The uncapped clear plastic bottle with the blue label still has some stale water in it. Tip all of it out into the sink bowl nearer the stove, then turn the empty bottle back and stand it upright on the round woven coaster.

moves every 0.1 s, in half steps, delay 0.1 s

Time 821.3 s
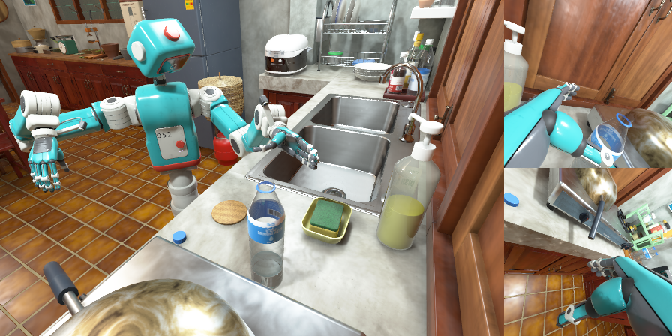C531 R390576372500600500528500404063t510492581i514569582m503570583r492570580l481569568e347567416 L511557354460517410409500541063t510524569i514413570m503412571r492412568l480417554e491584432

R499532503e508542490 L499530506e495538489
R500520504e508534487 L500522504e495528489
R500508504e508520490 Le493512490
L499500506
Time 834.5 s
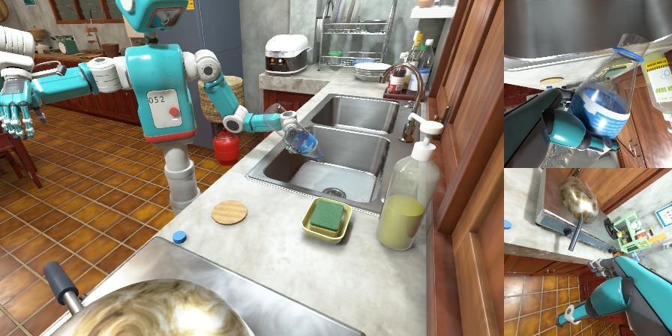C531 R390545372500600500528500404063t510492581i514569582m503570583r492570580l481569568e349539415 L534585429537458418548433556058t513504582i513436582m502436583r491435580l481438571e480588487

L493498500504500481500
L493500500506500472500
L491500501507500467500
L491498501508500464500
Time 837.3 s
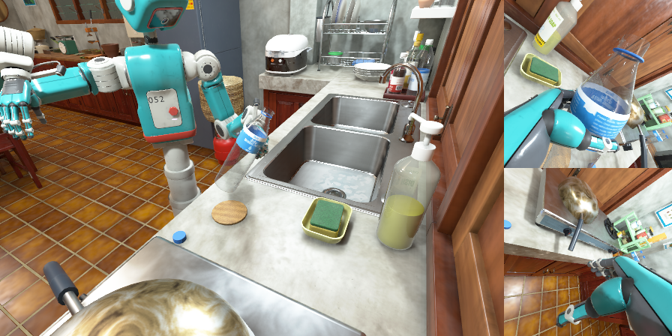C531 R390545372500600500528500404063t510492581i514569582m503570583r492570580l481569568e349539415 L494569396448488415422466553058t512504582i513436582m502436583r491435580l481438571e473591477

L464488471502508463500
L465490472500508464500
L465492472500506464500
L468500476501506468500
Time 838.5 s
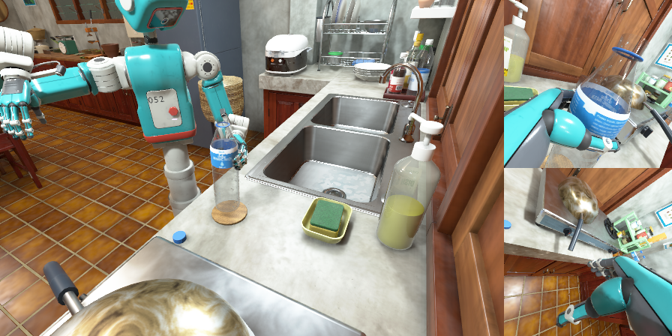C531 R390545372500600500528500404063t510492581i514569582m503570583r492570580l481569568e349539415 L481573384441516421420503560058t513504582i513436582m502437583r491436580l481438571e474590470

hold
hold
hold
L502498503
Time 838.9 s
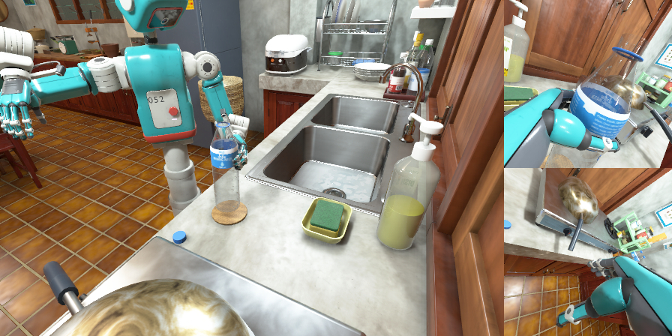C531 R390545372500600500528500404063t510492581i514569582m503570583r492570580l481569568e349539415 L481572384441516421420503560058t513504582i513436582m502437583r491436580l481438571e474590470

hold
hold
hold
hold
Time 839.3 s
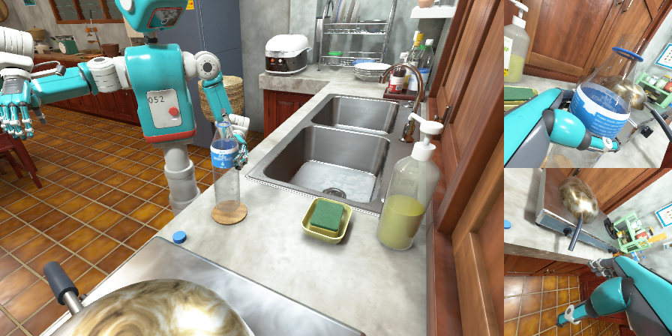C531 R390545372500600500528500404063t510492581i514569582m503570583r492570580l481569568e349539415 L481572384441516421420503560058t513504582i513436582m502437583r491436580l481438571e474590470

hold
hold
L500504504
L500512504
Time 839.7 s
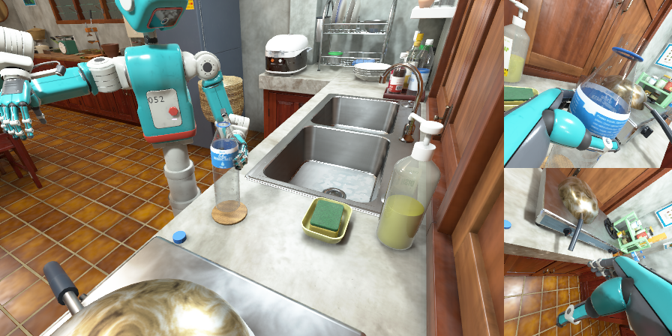C531 R390545372500600500528500404063t510492581i514569582m503570583r492570580l481569568e349539415 L481573384441516421420503560058t513504582i513436582m502437583r491436580l481438571e474590470

L500518504
L500520504
L500516504
L501512502
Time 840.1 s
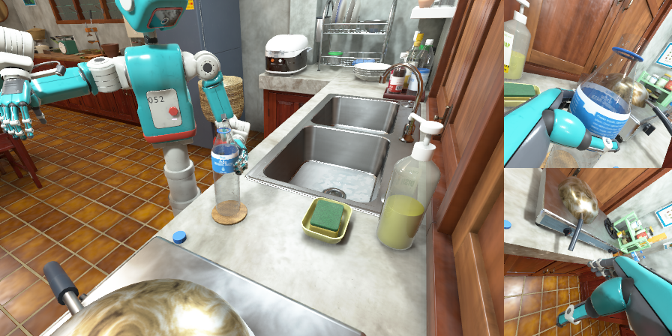C531 R390545372500600500528500404063t510492581i514569582m503570583r492570580l481569568e349539415 L481576385441516421420503560058t513504582i513436582m502437583r491436580l481438571e474591472

L501508502
hold
L499502503
hold
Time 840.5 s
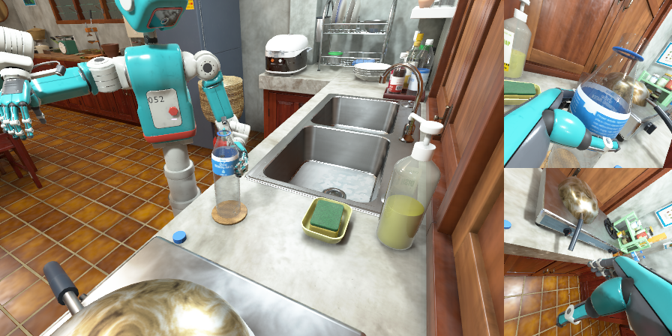C531 R390545372500600500528500404063t510492581i514569582m503570583r492570580l481569568e349539415 L481578385441516421420503560058t513504582i513436582m503437583r491436580l481438571e474591473

hold
hold
hold
hold
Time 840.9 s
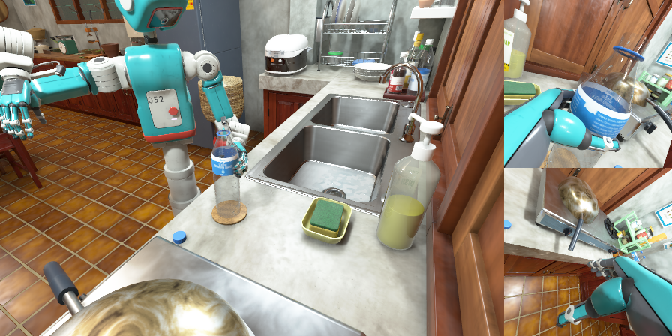C531 R390545372500600500528500404063t510492581i514569582m503570583r492570580l481569568e349539415 L481578385442516421420503560058t514504582i514436582m503437583r492436580l481438571e474591472

L502500503t498472500i500516500m499509499l501501500
Lt499489502i500507501m500504500r500501500
Lt500501500i500499500m500499500r500499500l500499500
L499498503500500500500t500502499i500497500m500497500r500497500l499498499
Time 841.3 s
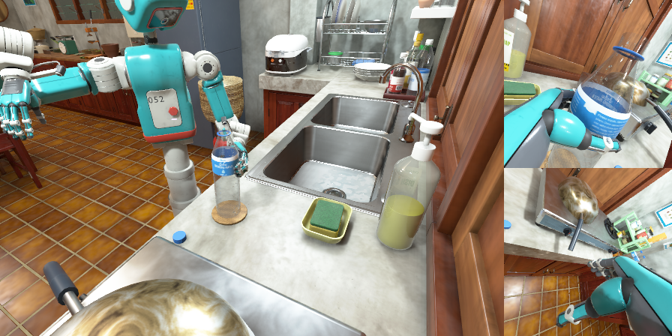C531 R390545372500600500528500404063t510492581i514569582m503570583r492570580l481569568e349539415 L481578385441516421420503560060t514506582i514436582m503436583r492435580l482439571e474591472

L499498503t500503499i500496500m500495500r500495500l500497499
L502498503t498509496i500487495m500486495r500488495l498484489
L507498510t498517490i500479487m500479488r500482490l498479482
L512496518t496515489i500483488l499484487
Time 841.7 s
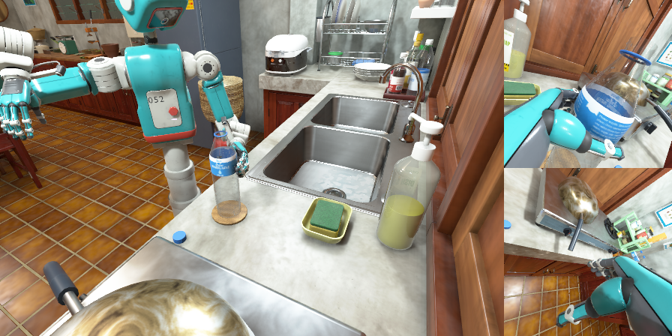C531 R390545372500600500528500404063t510492581i514569582m503570583r492570580l481569568e349539415 L481578385441516421420503560063t513513579i514426580m503426580r492426578l481429566e474591473

L522492531t497508493r500490494
L531490544t498503496r500495496l499497497
L541484557l499498497
L547476565
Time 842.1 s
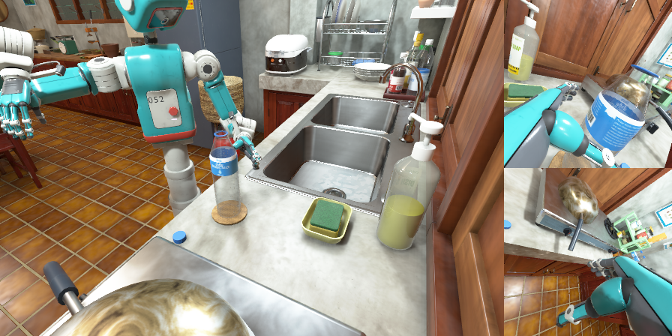C531 R390545372500600500528500404063t510492581i514569582m503570583r492570580l481569568e349539415 L486576392442516421420503560063t510525570i514413569m502413571r492413569l480418555e478589478

L547470565i500500501
L541470557
L530476543
L518484529
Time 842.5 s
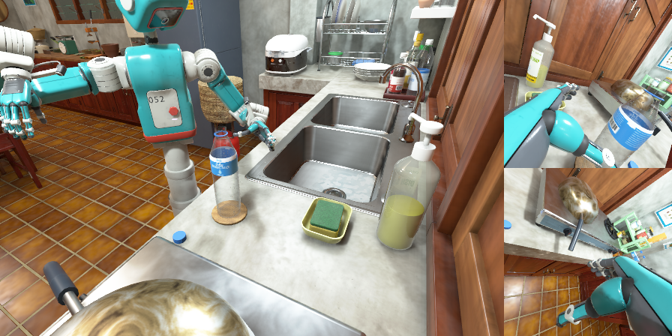C531 R390545372500600500528500404063t510492581i514569582m503570583r492570580l481569568e349539415 L496571404441517421420503560063t510525570i514412570m502412571r491412568l480418555e486583491

L509492513l500499499
hold
L499498503
hold
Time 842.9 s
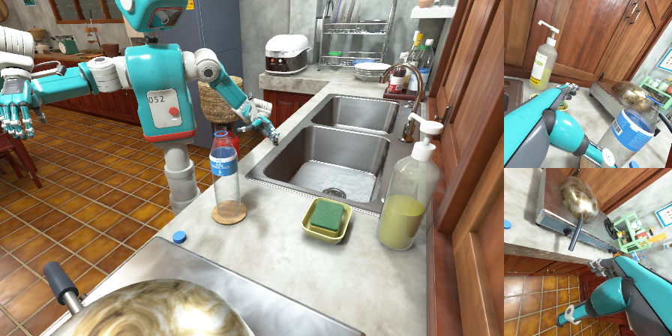C531 R390545372500600500528500404063t510492581i514569582m503570583r492570580l481569568e349539415 L498569406441516421420503560063t510525570i514412570m502412571r491412568l480417554e488581494

hold
hold
hold
hold
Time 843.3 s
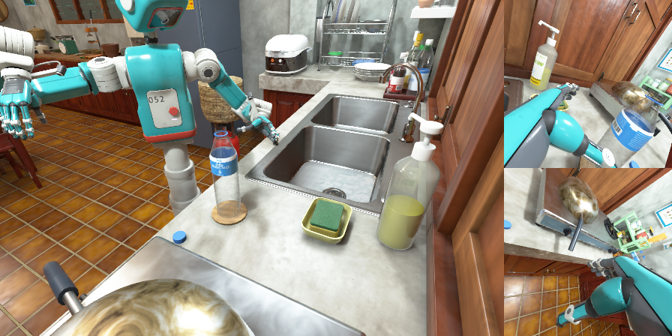C531 R390545372500600500528500404063t510492581i514569582m503570583r492570580l481569568e349539415 L498569407442516421420503560063t510525570i514412570m502412571r491412568l480417554e488581494

hold
hold
hold
hold
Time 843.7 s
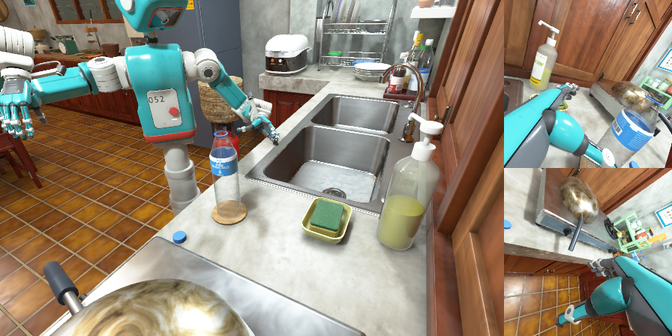C531 R390545372500600500528500404063t510492581i514569582m503570583r492570580l481569568e349539415 L498569407442516421420503560063t510525570i514412570m502412571r491412568l480417554e488581494

hold
hold
hold
hold
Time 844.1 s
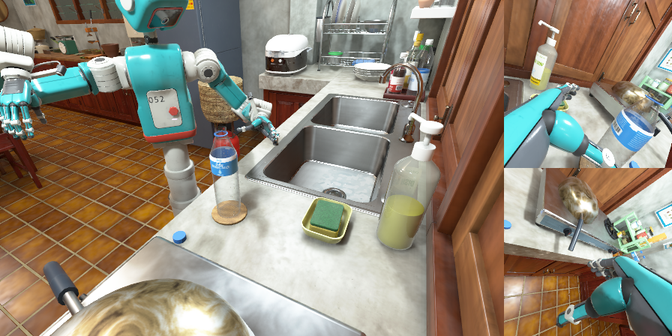C531 R390545372500600500528500404063t510492581i514569582m503570583r492570580l481569568e349539415 L498569407442516421420503560063t510525570i514412570m502412571r491412568l480417554e488581494

done
